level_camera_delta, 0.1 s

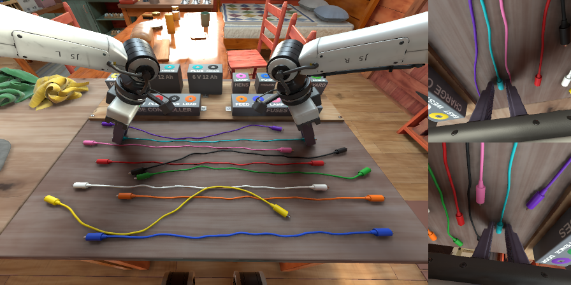R 280 362 338, 53 85 0, 0 0 100, 25. L -280 359 344, -53 85 4, -7 0 -100, 25. Base. Head 0 49. Camera 378, 0 75 66, 100 0 0

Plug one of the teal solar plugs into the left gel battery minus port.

R500501500500500500501 L499501500500500500500 B500500500
